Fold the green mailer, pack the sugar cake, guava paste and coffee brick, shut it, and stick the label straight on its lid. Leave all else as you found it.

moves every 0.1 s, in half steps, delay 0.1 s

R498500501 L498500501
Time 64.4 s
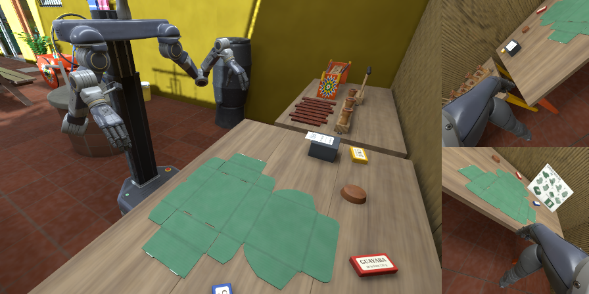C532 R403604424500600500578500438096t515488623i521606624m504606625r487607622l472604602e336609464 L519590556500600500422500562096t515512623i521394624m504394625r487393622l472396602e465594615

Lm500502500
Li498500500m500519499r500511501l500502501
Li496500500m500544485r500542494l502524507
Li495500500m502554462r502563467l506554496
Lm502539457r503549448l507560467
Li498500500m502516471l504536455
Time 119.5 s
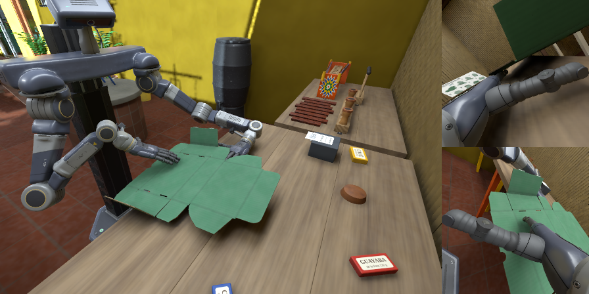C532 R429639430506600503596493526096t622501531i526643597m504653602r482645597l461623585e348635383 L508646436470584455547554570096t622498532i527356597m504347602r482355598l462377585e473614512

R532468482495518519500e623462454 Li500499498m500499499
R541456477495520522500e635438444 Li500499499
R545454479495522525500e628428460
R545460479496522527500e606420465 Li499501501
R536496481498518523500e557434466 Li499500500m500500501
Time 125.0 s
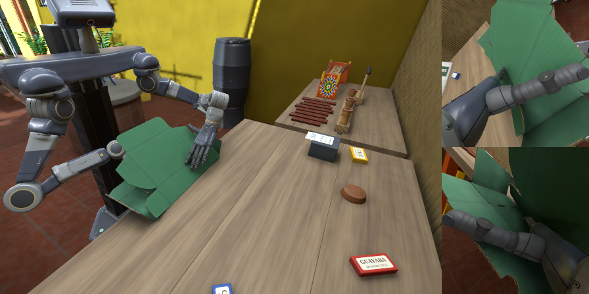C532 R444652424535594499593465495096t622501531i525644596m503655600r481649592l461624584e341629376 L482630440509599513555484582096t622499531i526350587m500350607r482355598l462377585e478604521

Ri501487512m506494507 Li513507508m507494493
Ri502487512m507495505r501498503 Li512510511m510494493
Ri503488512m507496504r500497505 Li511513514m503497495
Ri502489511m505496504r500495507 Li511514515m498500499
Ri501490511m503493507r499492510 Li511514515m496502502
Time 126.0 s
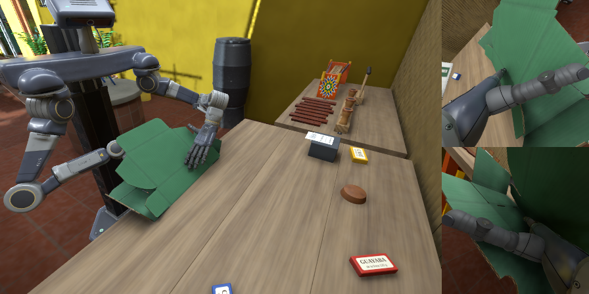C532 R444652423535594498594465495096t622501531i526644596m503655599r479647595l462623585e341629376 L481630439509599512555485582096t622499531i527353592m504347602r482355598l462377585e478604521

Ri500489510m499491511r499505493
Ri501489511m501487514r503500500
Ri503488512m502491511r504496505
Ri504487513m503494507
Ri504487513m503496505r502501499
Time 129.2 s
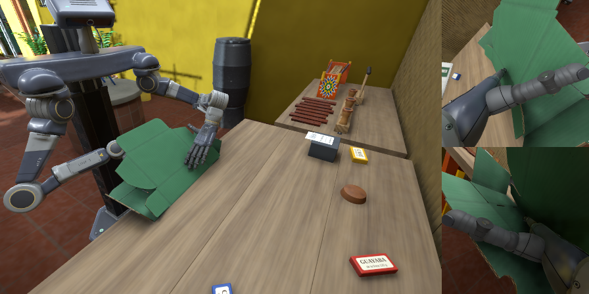C532 R444652423535594498593465495096t622501531i528644597m505655601r483645597l461623585e341629376 L481630439509599512555485582096t622499531i527353592m504347602r482355598l462377585e478604521

Ri499491508m500497503r500490510
Ri498492508m499501499r498490510
Ri497492508m498505492r497490510
Rm498505492r497489511
Ri498490510m498505492r498489511
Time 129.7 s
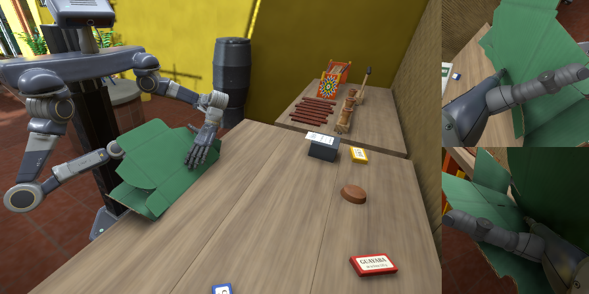C532 R444652423535594498594465495096t622501531i526645595m504657598r481646596l461623585e341629376 L481630439509599512555485582096t622499531i527353592m504347602r482355598l462377585e478604521

Ri499488511m500504494r500489511
Ri501487513m501500500r501489511
Ri502488512m501497505r503489512
Ri503490511m501496505r504488512
Ri504490511m501497503
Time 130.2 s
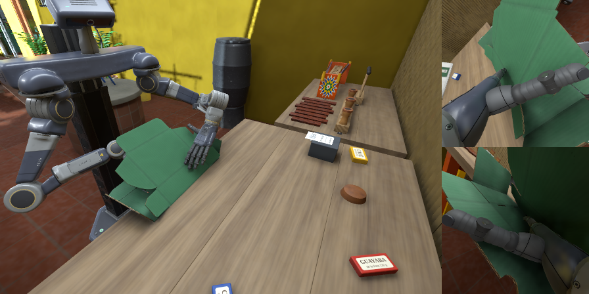C532 R444652423535594498594465495096t622501531i527645595m504657598r482646596l461623585e342629376 L481630439509599512555485582096t622499531i527353592m504347602r482355598l462377585e478604521

Rm500496505r503489511
Ri502488512m500492509r502488512
Ri501488512m499489512r501487512 Li509514514
Ri500488511m499488512r499487513
Ri498489511m499486513r498487513
Ri498489510m499486514r498487512
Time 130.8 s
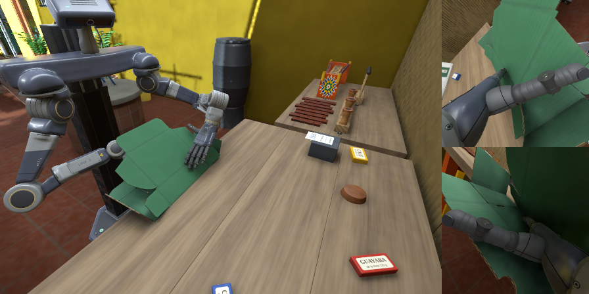C532 R444652423535594498593465495096t622501531i528643597m504654601r483645598l461623585e341629376 L481630439509599512555485582096t622499531i527353592m504347602r482355598l462377585e478604521

Ri498490510m499487513r498488511
Rm500489512r499490509
Ri499492508m502489512r500491508 Li510514514
Ri501493507m503488512r502492507
Ri502493507m505492508r503493507
Ri502494506m505496504r503494507
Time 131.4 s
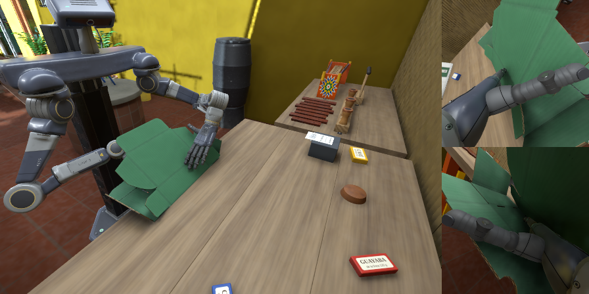C532 R444652423536593498593464495096t622501531i526643597m504654601r482644598l461623585e341629376 L481630439509599512555485582096t622499531i527353592m504347602r482355598l462377585e478604521

Ri502494507m505497503r503494507
Ri501493508m504495505
Ri500491510m502494507r500491510
Ri498491509m500491509r499489512
Ri497492509m499489512r497487513
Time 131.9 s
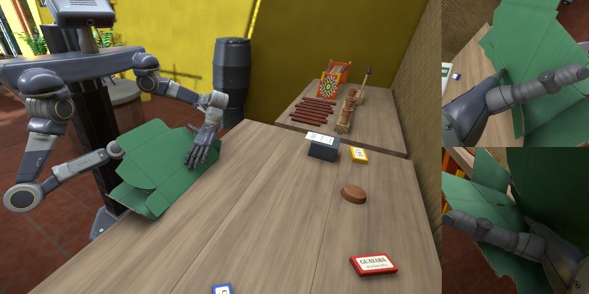C532 R444652423535594498594465495096t622501531i528645595m505656599r483646596l461624585e341629376 L481630439509599512555485582096t622499531i527353592m504347602r482355598l462377585e478604521

Ri497492508m498486514r497488512 Li509514514
Ri497491509r497490510
Ri498492508m500487513r498492508
Ri499491508m501488513r499493506
Ri501491509m503488512r501495505
Ri503491509m504487513r502494506
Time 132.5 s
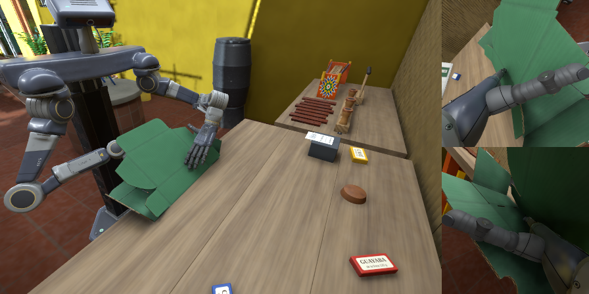C532 R444652423535594498593465496096t622501531i525644596m503655601r481645597l461624584e342629376 L481630439509599512555485582096t622499531i527353592m504347602r482355598l462377585e478604521

Ri504491510m505486514r504494507 Li510514514
Ri503492509m505485514r504493508
hold
Ri500491509r501492508
Ri498491509m501485514r498492508
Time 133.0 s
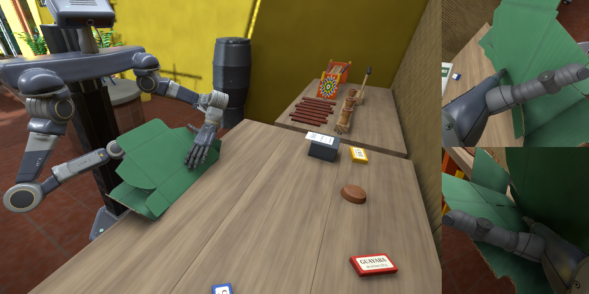C532 R444652423536593498593464494096t622501531i529643597m506654601r484645597l461624584e341629376 L481630439509599512555485582096t622499531i527353592m504347602r482355598l462377585e478604521

Ri497492508m499485514r497492508
Ri495492507m498486514r496492508
Ri496493507m498486513r496492508l500501499 Li509514514
Ri497493507
Ri499493507m501485514r499492508
Ri501493507m503486514r502492508 L501510507
Ri503493507m505487513r504492508 L523500502500510500500
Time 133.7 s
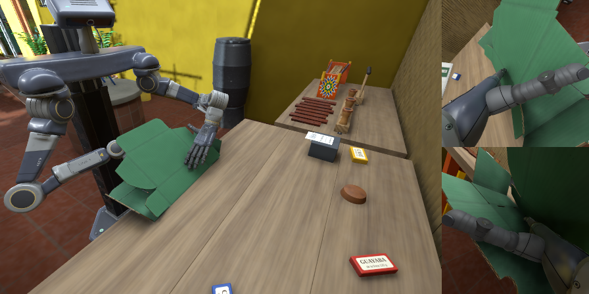C532 R444652424535594498593465496096t622501531i525643597m502654601r480645597l461625583e342629376 L481630439509599512555485582096t622499531i527353592m504347602r482355598l462377585e478604521

Ri504493508m506486513r505493507l500499501 L550488495491510508500
Ri504493508m506485514r505493508 L570494494485510513500i504514513
Ri503493508l501499501 L579508495479512515500i495505505e505494488
Ri501493508m503485514r501492508 L578526503476510517500i487494495
Ri498493508m500486514r499493507 L571540514474504519500i488489489
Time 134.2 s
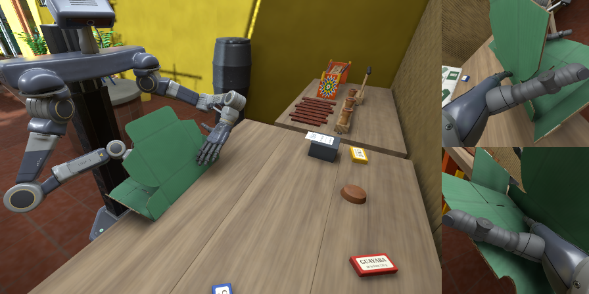C532 R444652423535593498593465494096t622501531i529644597m507654601r485645597l461624584e341629376 L494629438499600500562501579096t622499531i533368607m504347602r482355598l462377585e479603519

Ri496495505m498486514r496495505 L555550520472498520500i496491491
Ri496500499m497486514r495494505 L539552520472494520500i502496496
Ri496502496m497485514r495494505 L533538522485492510500i504499499
Ri498500499m499486514r497493507 L534518526502494499500
Ri500497503m502485515r500492509 L534500529515498487500
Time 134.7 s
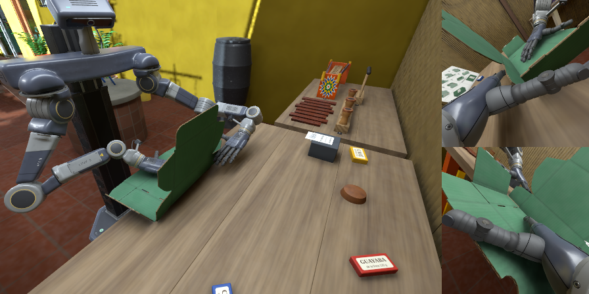C532 R444652424535594498594465495096t622501531i525645594m502655600r480646596l462624585e342629376 L508640442482596476558530576096t622499531i525357597m504347602r482355598l462377585e477608517

Ri503495506m504485515r503492509 L531488529525500480500
Ri505494508m506485515r505493509 L530480530531500477500e520454509
Ri506495507m507485515r506493509 L531480532531500477500
Ri506494507m507485515r505491510 L530482530529502479500
Ri503492508m505485515r503493508 L526484525526502481500
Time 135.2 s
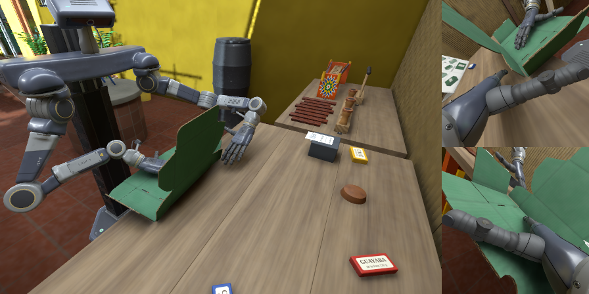C532 R444652423535594498594465495096t622501531i528645595m506655600r484646596l462624585e341629376 L518637451499600498560502580096t622499531i527357597m504347602r482355598l462377585e481598519

Ri500491509m502485514r500498502 L515490516515500487500
Ri497492508m499487513r496501498 L505498506
Ri494492508m496487513r493504493 L501500502
Ri493491509m495485514r492502495 L500500500500500500500
Ri494490510m496485515r496499501
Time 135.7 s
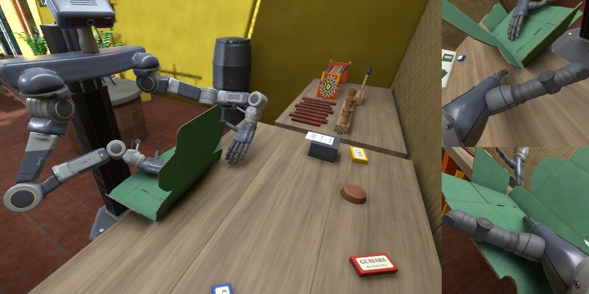C532 R444652424535594499593465494096t622501531i526644595m504655600r480648592l462624585e341629376 L522635455508599511560486579096t622499531i527357597m504347602r482355598l462377585e483594519

Ri496489511m499485515r502497505
Ri499488512m502485515r505497505
Ri502487513m505485515 L500502497
Ri505487513m507485515r506496505
Ri505486513m508485515r506495506
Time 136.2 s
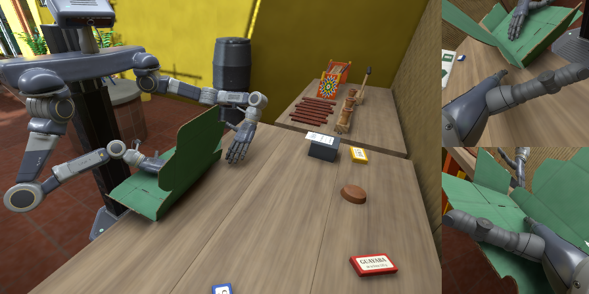C532 R444652424535594498594465495096t622501531i525644596m503655600r481647595l462624585e341629376 L522635455508599511560486579096t622499531i527357597m504347602r482355598l462377585e483594519

Ri505486513m507485514r506493507
Ri502487512r503493507
Ri499488511m502486513r500493507 L490500503502500499500
Ri496488511m499486514r496493507 L466500512505500496500
Ri493490510m496486514r494493507 L448498522506500495500
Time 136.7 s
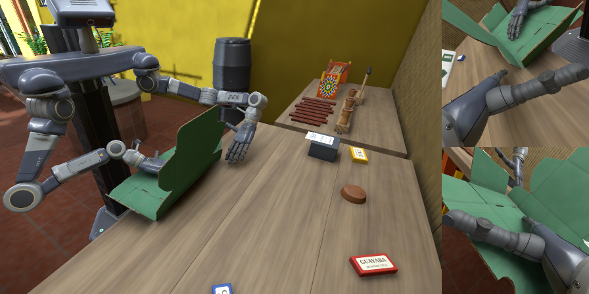C532 R444652423536593499593464494096t622501531i529642598m507654602r485645598l462624585e341629376 L520635455509599512560485579096t622499531i527357597m504347602r482355598l462377585e482596522

Ri492490509m495485514r493494507 L441496523508498494500e484518547
Ri494491508m496488512r494494506 L440496521509496495500e483514545
Ri497492508m500489511r498494506 L438496522506494498500e479518541
Ri501493508m504490510r502497503 L437496518504492499500i501500500e476522537
Ri505493508m507492508r506497503 L432498509503488500500i503499500e477524529
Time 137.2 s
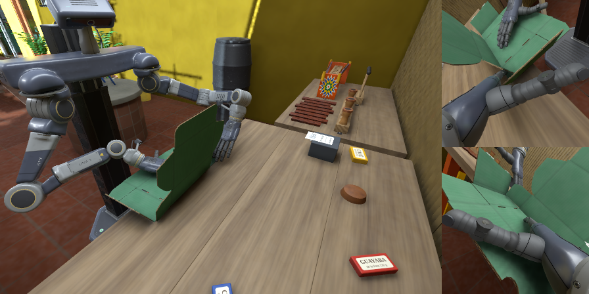C532 R444652424535594498593465496096t622501531i523643597m501654601r478645597l462624585e342629376 L504634462514597519555477580096t622499531i525357597m504347602r482355598l462377585e476601534

Ri507492508m510492508r508496503 L426500498503486500500i505499499e479524522
Ri507490509m510490510r509495505 L425500487500482500500i506499498
Ri505490510m508488512r507494507 L427500477498478501500i503499498
Ri502488512m504486514r502492509 L433502469498474501500i498500500m501497497
Ri497487512m500485515r497492509 L443502462497472503500i496500501m502497497
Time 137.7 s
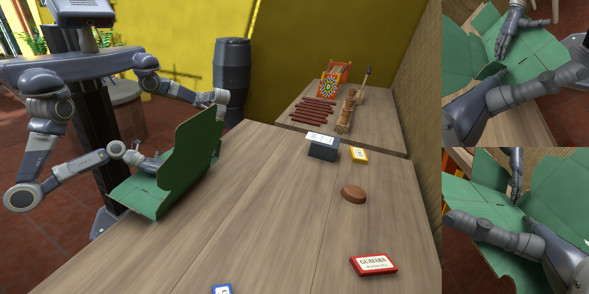C532 R444652423535594498593465494096t622501531i531644595m508655599r487646596l462624585e341629376 L486634460511597521542476587096t622499531i531356596m504349604r482355598l462377585e471607537

Ri494487513m496485515r493491510 L452502457497470503500m501498498r500498498
Ri491487512m493485514r491491510 L460504458497468503500m500500501r500496496e500510482
Ri492489510m494485514r491491509 L467504463497470503500m499501501r499495494
Rr494493507 L476502471497476500500
Ri499491509m501486513r497502497 L489502483i500500499r498496494
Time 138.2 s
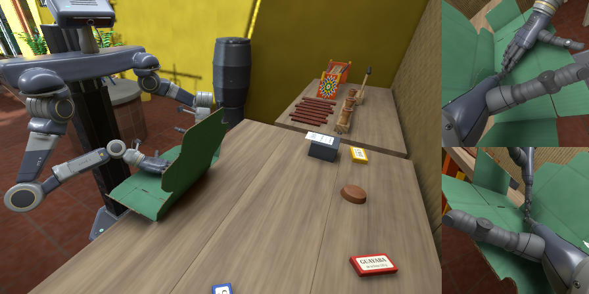C532 R444651424536593498593464495096t622501531i523642598m501653602r479644599l462624585e342629376 L473635449503598521515479596096t622499531i527356597m505346601r483353595l462377585e471611532

Ri503493508m505486513r502506493 L498500494500496500500r498495493
Ri507494507m509486513r507506493 Li500501500r498495493
Ri509492508m511485514r510505492 Li500500501r498496493
Ri509491508m511485514r504502496
Ri506493506m508485514r499500500 Lr500497496
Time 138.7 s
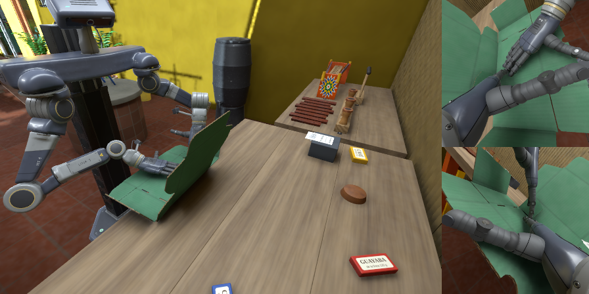C532 R444652423535594498593465494096t622501531i529644596m507655600r486649593l462624585e341629376 L471635447502598521510479597096t622499531i527356597m505346602r481349589l462377585e471612531

Ri502493507m504485514r496499501 Li500501500
Ri496491509m499486514 Li500499498r502500499
Ri492490511m495486514r496501498 Li500498497r502506508
Ri490490511m492486514r495505493 Li500496494r502512516
Ri490491510m493486514 L501502502r500512514
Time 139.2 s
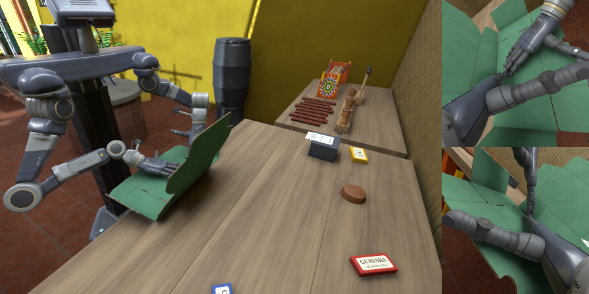C532 R444652423535594499594465494096t622501531i527645595m504655599r481647595l462624585e341629376 L471635447502598521510479597096t622499531i527358599m505346602r483351592l462377585e471612531

Ri493489511r500505493 Lr499512512
Ri498488512m500486514r502499501 Lr497508508
Ri503489511m504486514r503496506 Lr496499500
Ri507490510m508486514r502494508 Lr498492493
Ri509489510m511486514 Lr500488487
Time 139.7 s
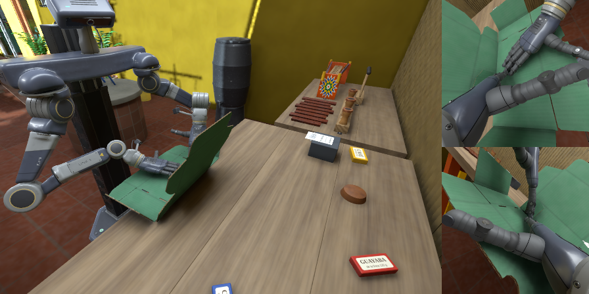C532 R444652424535594498594465496096t622501531i523645596m501655599r481649592l462624585e342629376 L471635448502598521510479597096t622499531i526357597m505346602r482365607l462377585e471612531

Ri509488511m511486513 Lr502491490
Ri507487512r500496504 Lr503495493
Ri503488512m504487513r499494506 L501500502500502500500r502495493
Ri498489511m500489512r498493508 L513498515500510500500r500495493
Ri494489511m496490511r497492509 L525498531501522502500r498495493
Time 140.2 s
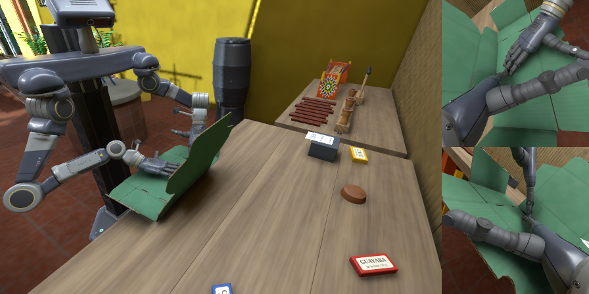C532 R444652423535594499593465494096t622501531i531644596m509655600r483646596l462624585e341629376 L471635447502598521510479597096t622499531i526357597m505346602r485354596l462377585e471612531

Ri491489511m493489512r497491509 L538496544503528500500r495496493
Ri491489510m493488513r498491510 L549494550502532499500r493497494
Ri493490510m494487513r502490510 L553490552498530501500r493498495
R493522498i497490510m498489511r506490510 L554486554494526502500r496497494e497482531
R481500490501494520500i501491509m502493507r510494507 L540462555490514503500r501500500
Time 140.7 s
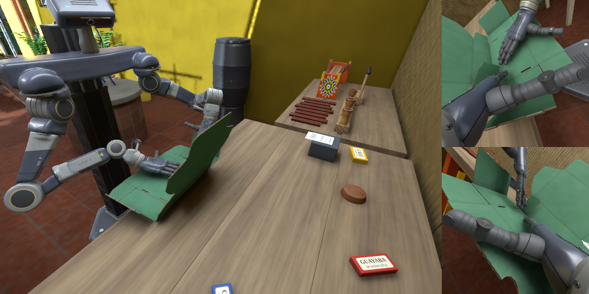C532 R444652424535593498593465496096t622501531i523643597m501654601r478645598l462624585e342629376 L482633459507598519535479591096t622499531i526357597m504346602r478349589l462377585e470609538

R464472481501486523500i504491509m505495506r513494506 L513434554485500507500r504502503
R451452462499478521500i505493507m506495504r513496503 L485416535489494506500r505503504e497478528
R447442445500472518500i506499501m506499500r506502496 L466410509497492503500r503501502e518444522
R448444434499470514500i502506494m500503496r495505494 L450434477504490499500e528438508
R451450431499470511500i498507493m497504496r491505496 L438464453506490498500r500499498e530456483
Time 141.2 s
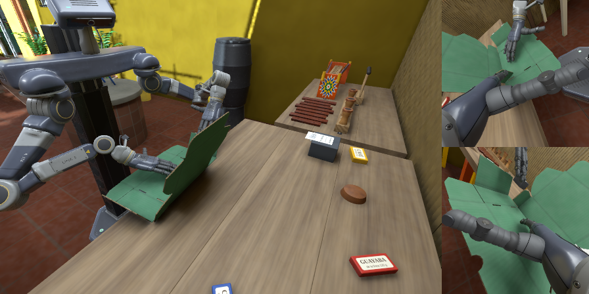C532 R434643415523597501597477511096t622501531i529636605m508649607r493640602l462624585e338614362 L484615470504599510538489592096t622499531i526357597m504346602r482354596l462377585e469601547

R456456433499474511500i497505495m496503497r492502498e438332463 L436486441509492498500r500501501
R461462436499478508500e445358493 L445498442509492498500r500502503
R463464440499478508500r498500500e443410513 L452506441506494498500
R460460432499478508500e440482531 L461522431506498498500
R456456425499474508500e449512532 L471540420506502498500
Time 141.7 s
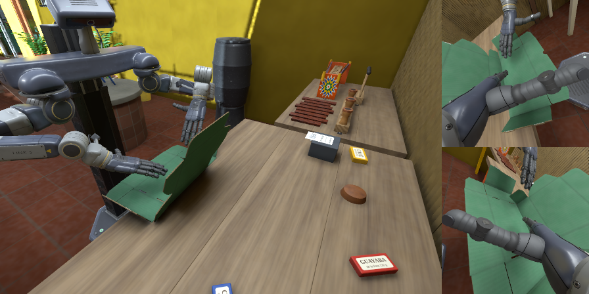C532 R422631396513599503593487535096t622501531i527644597m504653602r483645597l462624585e321575354 L469611455506598517530482594096t622499531i526356597m504346602r482354597l462377585e479592536

R463458417498470510500e471506516 L484552417506506498500r500500499
R471460410496470511500e502496499 L493560423503508497500e506524425
R486466408496472511500e526490484 L496566441502506499500r500500499e496536444
R501470403495474509500e542488473 L497566461
R508474403495474509500e559484467 L499562480499502498500
